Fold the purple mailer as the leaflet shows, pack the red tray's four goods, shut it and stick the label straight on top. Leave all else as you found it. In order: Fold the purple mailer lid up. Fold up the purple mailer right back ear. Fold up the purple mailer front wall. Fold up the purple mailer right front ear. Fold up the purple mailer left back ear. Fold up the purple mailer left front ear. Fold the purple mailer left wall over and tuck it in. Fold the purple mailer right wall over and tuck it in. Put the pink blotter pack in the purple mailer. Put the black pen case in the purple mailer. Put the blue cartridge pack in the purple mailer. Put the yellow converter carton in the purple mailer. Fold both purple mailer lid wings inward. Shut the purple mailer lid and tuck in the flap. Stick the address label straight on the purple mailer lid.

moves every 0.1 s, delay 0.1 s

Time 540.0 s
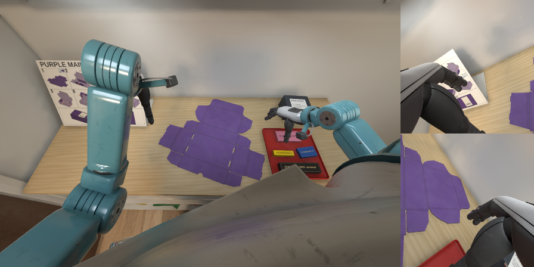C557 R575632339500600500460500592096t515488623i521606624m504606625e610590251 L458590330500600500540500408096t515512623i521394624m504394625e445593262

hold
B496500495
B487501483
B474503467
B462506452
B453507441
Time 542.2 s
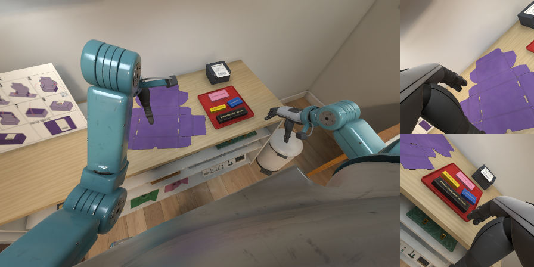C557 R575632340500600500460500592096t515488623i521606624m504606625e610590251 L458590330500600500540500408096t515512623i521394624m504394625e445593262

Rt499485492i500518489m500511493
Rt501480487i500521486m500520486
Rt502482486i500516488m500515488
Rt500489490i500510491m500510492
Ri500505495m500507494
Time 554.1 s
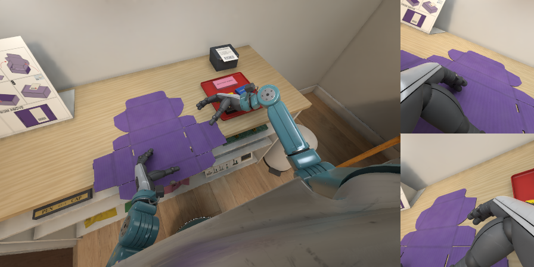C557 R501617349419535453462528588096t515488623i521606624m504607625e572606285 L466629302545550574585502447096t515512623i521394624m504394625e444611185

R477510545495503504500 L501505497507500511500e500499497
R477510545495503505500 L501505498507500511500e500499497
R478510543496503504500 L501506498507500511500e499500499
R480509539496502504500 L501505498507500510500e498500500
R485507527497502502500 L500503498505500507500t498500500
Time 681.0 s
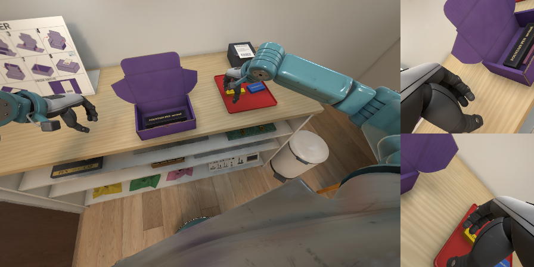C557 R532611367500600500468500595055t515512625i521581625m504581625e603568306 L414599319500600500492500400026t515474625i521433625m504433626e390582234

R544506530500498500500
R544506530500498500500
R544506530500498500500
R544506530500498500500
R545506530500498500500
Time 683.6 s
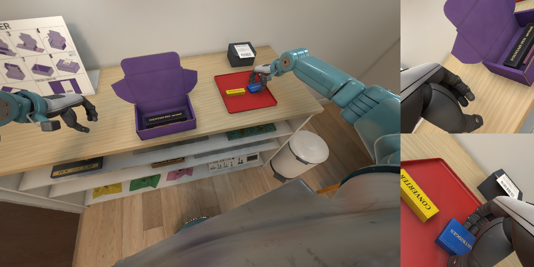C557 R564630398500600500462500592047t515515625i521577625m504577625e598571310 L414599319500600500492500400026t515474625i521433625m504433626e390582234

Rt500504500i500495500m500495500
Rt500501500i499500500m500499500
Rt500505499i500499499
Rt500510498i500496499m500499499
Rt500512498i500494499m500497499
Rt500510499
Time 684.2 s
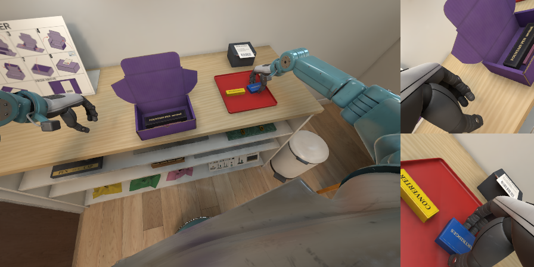C557 R564630398500600500462500592042t515518624i521575625m504575625e598571310 L414599319500600500492500400026t515474625i521433625m504433626e390582234

Rt501510499i500493499m500495499
hold
hold
R500486500
R498471498
R489464490
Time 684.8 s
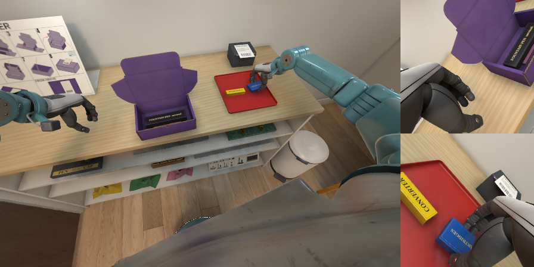C557 R563625398500600500462500592041t515518624i521574625m504574625e599569309 L414599319500600500492500400026t515474625i521433625m504433626e390582234

R477467479e516485494
R468475471499501500500e515488493
R463483467499502500500
R460490464500502501500
R459493463500503501500
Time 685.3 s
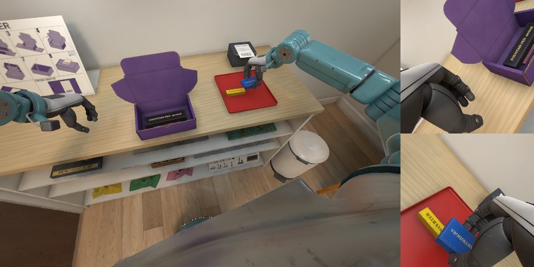C557 R547612383500600500464500593041t516518624i521574625m504574625e606564306 L414598319500600500492500400026t515474625i521433625m504433626e390582234

R459494462499503500500
R458494462499503500500
R457495463
R456495466500502500500
R452497474500502500500
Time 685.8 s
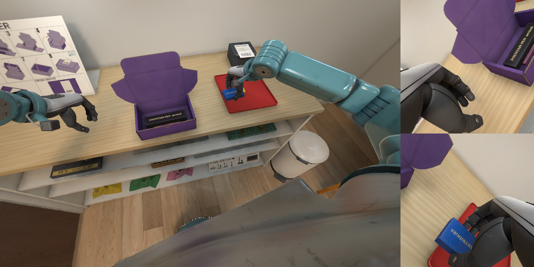C557 R525610363500600500469500595041t516518624i521574625m504574625e599571309 L414598319500600500492500400026t515474625i521433625m504433626e390582235

R447499483
R445501487499501500500e452517517
R445500488e450513516
R445500488e449511512
R445501487e448509509
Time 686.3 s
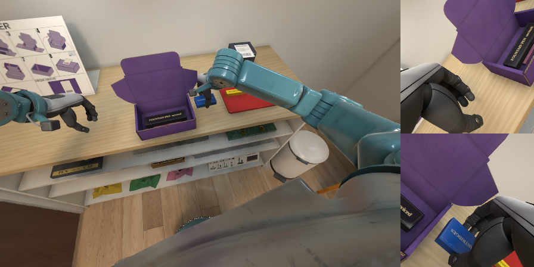C557 R496610355500600500470501596041t516518624i521574625m504574625e573580316 L414598319500600500492500400026t515474625i521433625m504433626e390582234

R445500487e447506506
R445500487500501501500e447504503
R445500488e447500500
R445501488e447497497
R445500487501501500500e447495494
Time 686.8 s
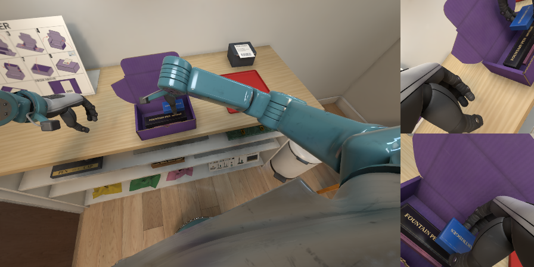C557 R467610347500600499471501596041t516518624i521574625m504574625e545581317 L414598319500600500492500400026t515474625i521433625m504433626e390582234

R449500488e451493492
R468500492
R489500497
R500500500
hold
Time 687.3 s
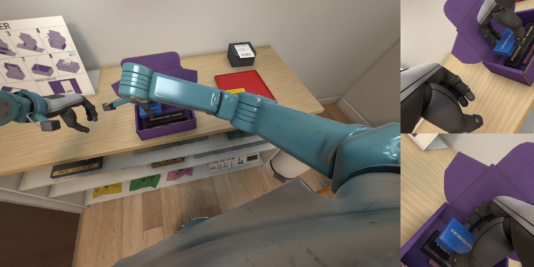C557 R453610344500600500472500596041t516518624i521574625m504574625e531579315 L414598319500600500492500400026t515474625i521433625m504433626e390582234

R500503500
R500516502500499500500
R500528503500498500500t499510498
R500526502
R500516501
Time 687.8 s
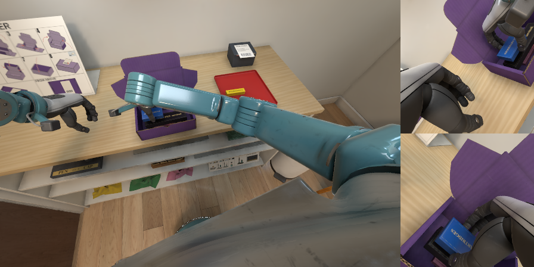C557 R453618345500600500471500596041t515518624i521574625m504574625e532582313 L414599319500600500492500400026t515474625i521433625m504433626e390582234

R500511500
R500510500t501508499i500495499m500497499
R500506500t500503500i500498500m500499500
Rt500499500i500501500m500501500
Rt500499500i500502500m500502500
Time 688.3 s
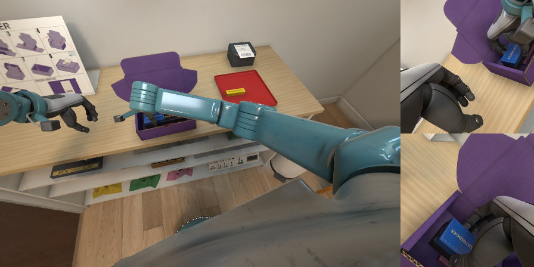C557 R453622345500600500471500596044t514516624i521575625m504575625e533583312 L414599319500600500492500400026t515474625i521433625m504433626e390582234

R500501500t500498500i500502500m500502500
Rt500498500i500503500m500503500
Rt500495500i500506500m500506500
Ri500506500m500506500
Rt501497500
hold
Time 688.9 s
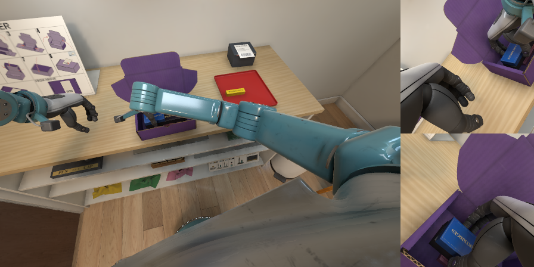C557 R453623345500600500471500596055t514512624i522581625m504582625e533584312 L414599319500600500492500400026t515474625i521433625m504433626e390582234

hold
hold
R500488500
R500477500
R500471500
R503473501t500502500
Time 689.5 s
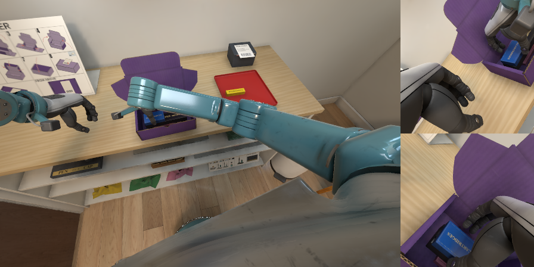C557 R453616345500600500471500596056t515511624i522582625m504582625e532581313 L414598319500600500492500400026t515474625i521433625m504433626e390582234

R521483505i500499500m500499500e518495510
R541494509t500503500i500497500m500497500e538501511
R551499511t500504500i500498500m500499500
R551500511499501500500t500508500i499495500m500498500
R551500511t499500500i499500500m501500500
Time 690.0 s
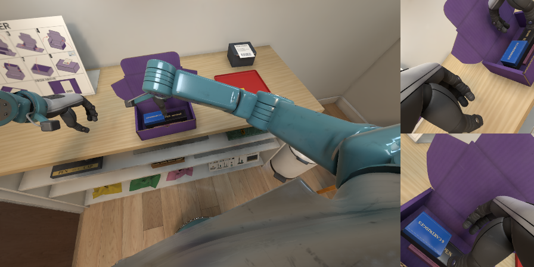C557 R470610349500600500471500596051t515515624i521580625m504581625e550582317 L414598319500600500492500400026t515474625i521433625m504433626e390582234

R551500511t500503500i500497500m500498500
R551499512500501499500t500501500m500498500e548495498
R551499512t500503500i500495500m500495500e548492496
R551500511500501500500m500495500e548491493
R551500511t500503500i500496500m500495500
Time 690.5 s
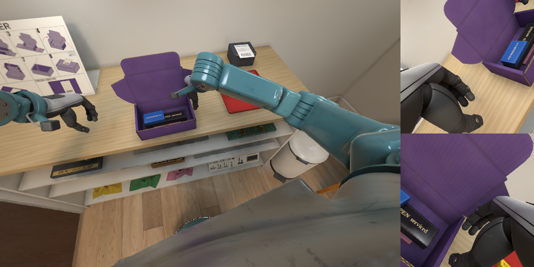C557 R497610355500600500472500596043t515519624i521575625m504577625e576579316 L414599319500600500492500400026t515474625i521433625m504433626e390582234

R551499511500501500500t500501500i500500501m499500500
R550499512t500505500i500497500m500499500
R547501516499501500500t500503500m500497500
R543504522499502500500m500498500
R538508530500502499500m500498500
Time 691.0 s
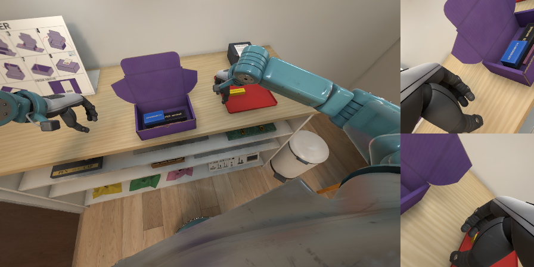C557 R523610363499600500474500596034t515523624i521571625m504573625e597572309 L414598319500600500492500400026t515474625i521433625m504433626e390582234

R534511536500502499500t500502500i500499500
R532511540500503500500t500506499i500496500m500498500
R529511538t500499500i500500501m500499500
R518507524501501500500t500498500i500501500
R506502508
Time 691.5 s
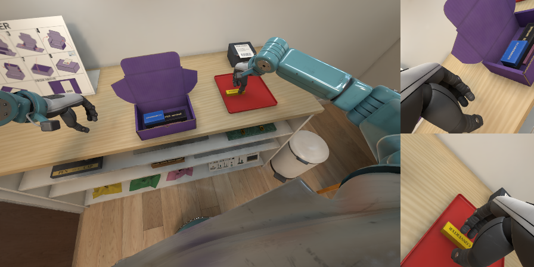C557 R540615381500600499477501597030t515525624i521569626m504571625e599570309 L414598319500600500492500400026t515474625i521433625m504433626e390582234

hold
hold
R498508507
R496516515
R495519518500501500500e484507508
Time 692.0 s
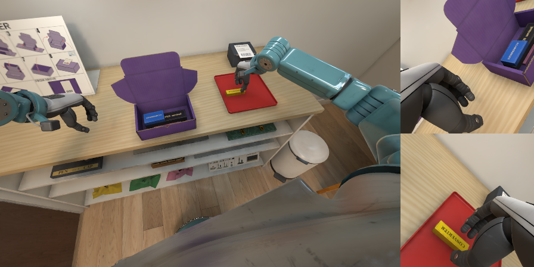C557 R540618384500600500477500597033t515523624i521571625m504571625e597572310 L414598319500600500492500400026t515474625i521433625m504433626e390582235

R496519517
R498517511
R499517503
R500517500
R500516500
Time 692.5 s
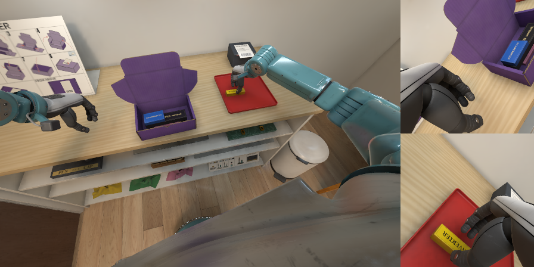C557 R538627390500600500478500598033t515523624i521571625m504571625e592575311 L414598319500600500492500400026t515474625i521433625m504433626e390582234

R500510500
hold
hold
Rt500502500i500498500m500497500
Rt500505500i500496500m500495500
hold
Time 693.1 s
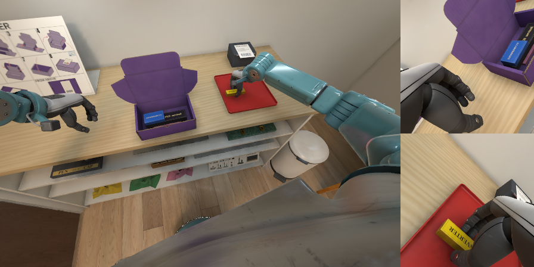C557 R538630390500600500478500598032t515523624i521570625m504570625e591576311 L414599319500600500492500400026t515474625i521433625m504433626e390582234

Ri500496500m500495500
Rt500504500i500496500m500495500
Rt500504500i500496500m500495500
Rt500501500i500496500m500498500
Ri501500500
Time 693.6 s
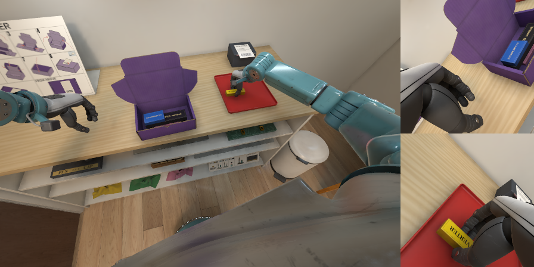C557 R538630390500600500478500598021t515527625i521564625m504563626e591576311 L414599319500600500492500400026t515474625i521433625m504433626e390582235

Rt500505499i500498499m500498499
Rt500510498i500496499m500497499
Rt501512497i499494498m500496498
hold
Ri500494498m500495498 L500500500
hold
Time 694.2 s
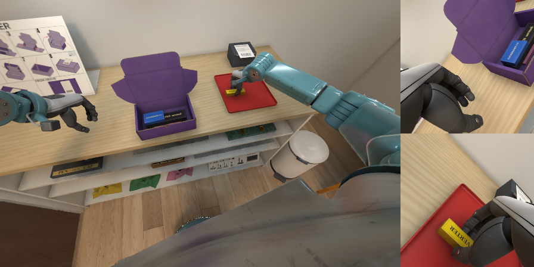C557 R538630390500600500478500598019t516529624i521563625m504563625e591576311 L414598319500600500492500400026t515474625i521433625m504433626e390582234

hold
R500486500
R499472498
R494465488
R487468475
R482474465500499500500
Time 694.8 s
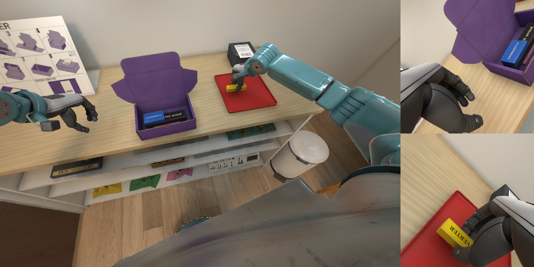C557 R536619386500600500478500598019t516529624i521563625m504563625e595572311 L414598319500600500492500400026t515474625i521433625m504433626e390582234

R481480460499498500500
R479485457499498500500e508496497
R476488456499497500500
R468492464
R461496474
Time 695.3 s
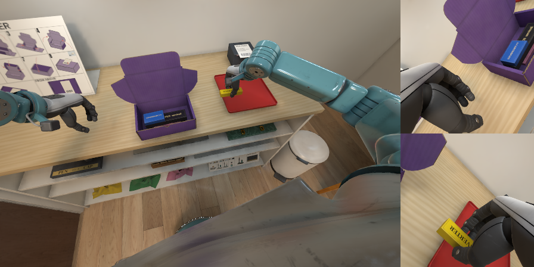C557 R525610365500600500475500597019t516529624i521563625m504563625e596572310 L414598319500600500492500400026t515474625i521433625m504433626e390582234

R453499483500499500500
R450500487
R449501489499499500500
R449501490
R448500489500499500500e452506509
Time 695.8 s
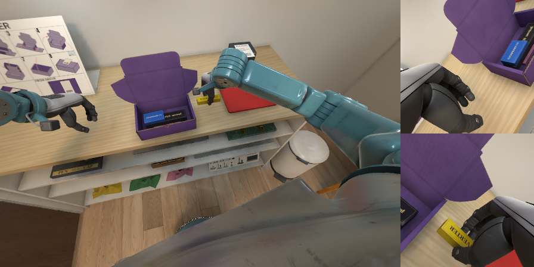C557 R500609356500600499473501596019t516529624i521563625m504563625e573580316 L414598319500600500492500400026t515474625i521433625m504433626e390582234

R448500489e453503507
R449500489e452502504
R452501490e455501501
R470500494
R490500497
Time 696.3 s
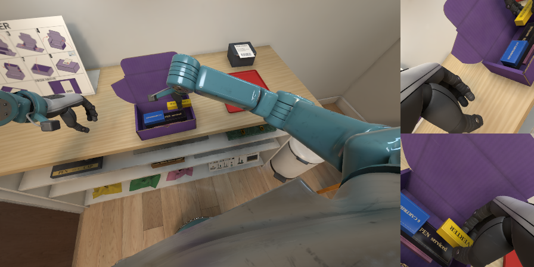C557 R474610350500600499473501596019t516529624i521563625m504563625e550581318 L414598319500600500492500400026t515474625i521433625m504433626e390582234

hold
R500500500
hold
R500502500500499500500
R500516501500497500500
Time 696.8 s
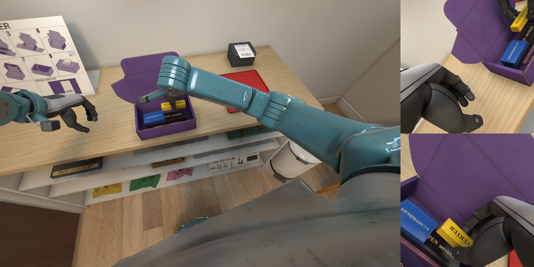C557 R473610350500600500473500596019t516529624i521563625m504563625e550581318 L414599319500600500492500400026t515474625i521433625m504433626e390582234

R500529503500495500500
R500527502
R500517501
R500511500
R500510500t500508498i499495499m501497499
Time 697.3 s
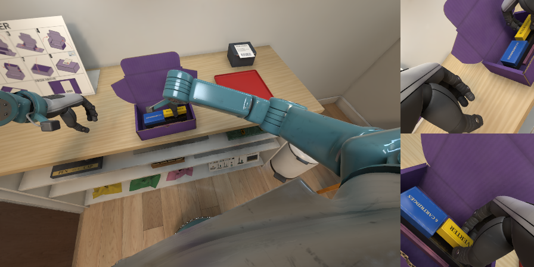C557 R473620351500600500468500595019t516529624i521563625m504563625e552585315 L414598319500600500492500400026t515474625i521433625m504433626e390582234

R500506500t500503500i500498500m500499500
Rt500499500i500501500m500501500
Rt500499500
Rt500498500i500502500m500502500
Rt500497500i500503500m500503500
Rt500493500i500507500m500508500
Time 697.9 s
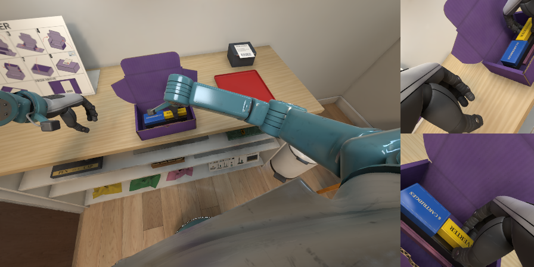C557 R473622351500600500468500595023t515527624i521565625m504565625e552586315 L414599319500600500492500400026t515474625i521433625m504433626e390582234

Rt500492500i500508500m500509500
Rt500496500m500509500
Ri500502500
Rt500501500i500499500m501500500
Rm500498500
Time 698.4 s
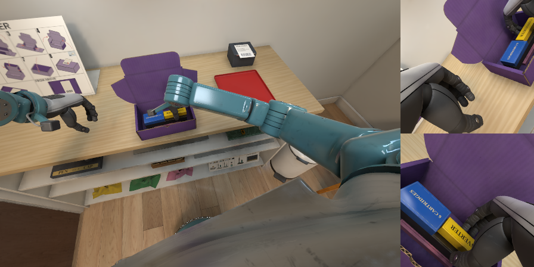C557 R473623350500600500468500595038t515521624i521573625m504575625e553586315 L414598319500600500492500400026t515474625i521433625m504433626e390582234

hold
hold
R500488500m500499500
R500476500
R500471500
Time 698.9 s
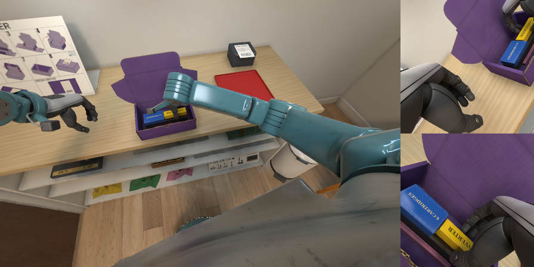C557 R473618351500600500468500595035t515521624i521572625m504572625e552584316 L414598319500600500492500400026t515474625i521433625m504433626e390582234

R500474500e498488508
R500483500
hold
hold
hold
R505501495498500507500t500502500i500499500 L510487509501497500500
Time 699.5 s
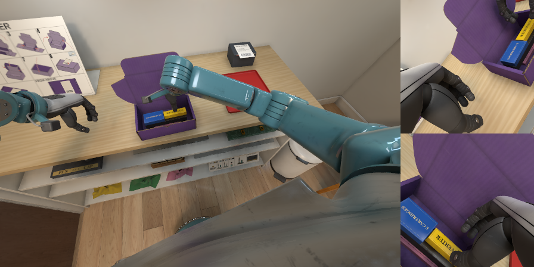C557 R473610351500600500468500595035t515521624i521572625m504572625e551581318 L414599319500600500492500400026t515474625i521433625m504433626e390582234

R510501490496501513500t500506499i500497500m500498500 L521474518502493500500
R514501489495501516500t500501500i500500501m500500501 L527468522503492500500
R513501488496501516500t500504500i500498500m500498500 L526469521503492500500
R512502487496501516500t500500501i500499500 L525470521503492500500
R512502488495501516500t500502499i500497499 L525469522502493500500
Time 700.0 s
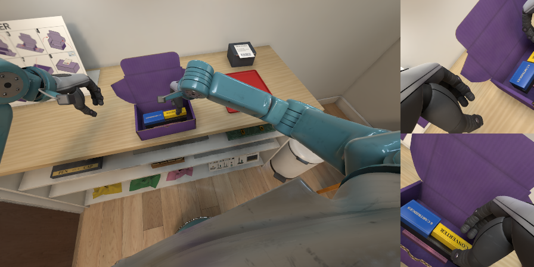C557 R478611345477597493470499595030t516525624i521570626m504571625e568588312 L425585329500600504504504400026t515474625i521433625m504433626e398577252

R513502489495501516500t499500500i500499500m500498500 L526469522502493500500
R513502488495501516500t500503500i500498500m500499500 L525469522503492500500
R513502488495502516500t500500501m500498500 L524472523503492501500e520476529
R511502489495502515500t500502500m500499500 L523475526502493501500e515468526
R507501493497501509500t500499500m500499500 L520483533501494500500e512461523
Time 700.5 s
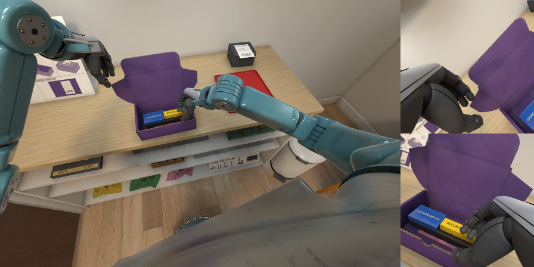C557 R483611339449585486472500596026t515527625i521567625m504568625e584591302 L438569341498600508518508402026t515474625i521433625m504433626e408564268

L517489539500495499500e515459521
L514493542499495499500e524465520
L513494540500495500500
L509496525
hold
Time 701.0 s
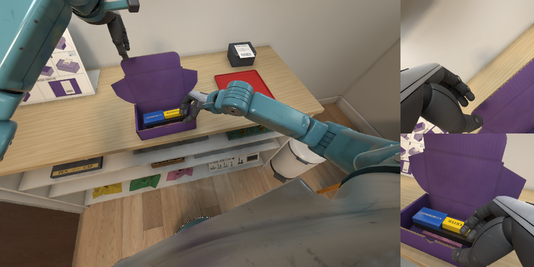C557 R484611337445582484473500596026t515526624i521567625m504568625e586591300 L446564361498600506528507404026t515474625i521433625m504433626e420547278

hold
hold
hold
hold
R500511500 L500513500
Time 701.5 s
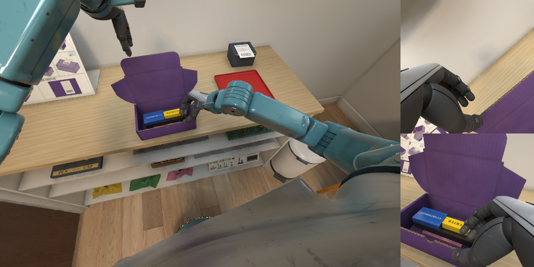C557 R484611337445582484473500596026t515526624i521567625m504568625e586591301 L446564362498600507527507404026t515474625i521433625m504433626e419548278

R500522500e503503494 L501526500
R500525499 L501528499
R500520500 L500522499
R500512499 L500513499
hold
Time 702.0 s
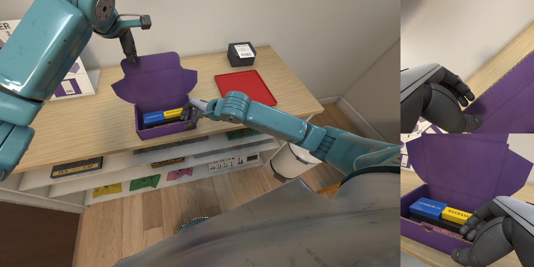C557 R484621337445582484473500596026t515526624i521567625m504568625e586593298 L447575362498600507527507404026t515474625i521433625m504433626e418555276

hold
Rt500503500i500498500m500498500 Lt500496500i500503500m500503500
Rt500505500i500496500m500495500 Lt500494500i500505500m500506500
Ri500496500 Li500505500
Rt500505500i500495500m500495500 Lt500495500i500505500m500506500
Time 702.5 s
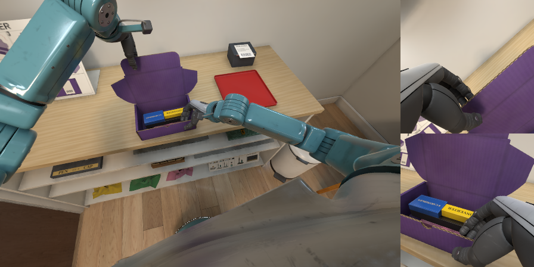C557 R484621337445582484473500596019t515530624i521564625m504564625e586594297 L446575362498600507527507404017t515469625i521437625m504437626e418555276

Rt500504500i500495500m500495500 Lt500495500i500505500m500506500
Rt500504500i500495500m500495500 Lt500495500i500505500m500506500
Rt500504500i500495500m500495500 Lt500495500i500506500m500506500
Rt500504500i500495500m500495500 Lt500495500i500506500m500506500
Rt500505500i500495500m500495500 Lt500495500i500506500m500506500
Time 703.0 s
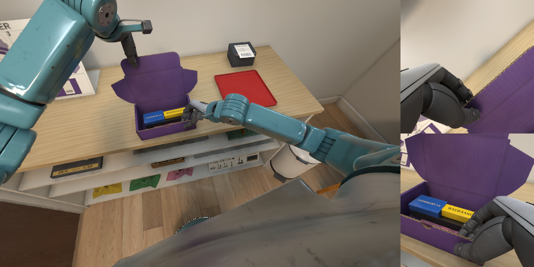C557 R484621337445582484473500596006t516536624i521557625m504557625e586594297 L446575362498600507527507404002t515462625i521445626m504446626e418555276

Rt500505500i500495500m500495500 Li500505499m500501499
Rt500505500i500495500m500495500 Lt501491497i499505498m500503498
Rt500501500i500498500m500499500 Lt502482492i499510495m500506496
R500501500t500509496i499494497m500497498 Lt503476488i499514493m500509495
Rt502518492i499489494m501495496 Lt503477489
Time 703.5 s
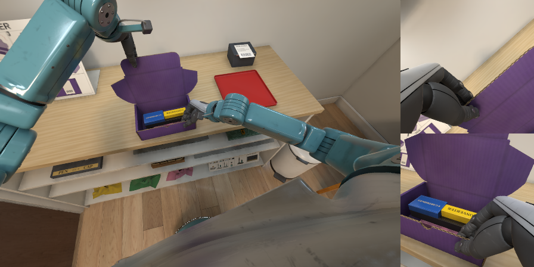C557 R484621337445582484473500596000t516538625i521553626m504554626e587593297 L446575361498600507527507404000t515460624i521447625m504447625e418555276

Rt502524489i499485492m501492495
Ri499486493 Li497514494m501509496
Rt502522491
Ri496487494m500493497
hold
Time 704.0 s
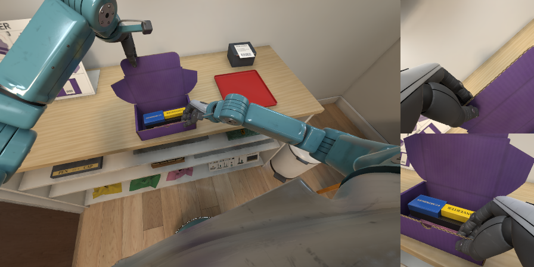C557 R484621337445582484473500596000t516540624i523552625m505553625e586594297 L446575362498600507527507404000t515460624i519448625m504447625e418555276

L500500500501500500500
L502501494507500502500
L503502487513500504500
L504503483517500504500
L505505483517500504500
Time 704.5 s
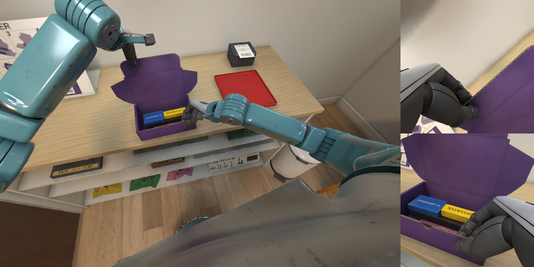C557 R484621337445582484473500596000t516540624i523552625m504553625e586594297 L447575358493597523526525407000t515460624i519447625m504447626e413562272

L505506484517500504500
L505507484517500505500e487519484
L505507484517500505500t503478491e488517484
L505508484516500504500
L504510486516499504500
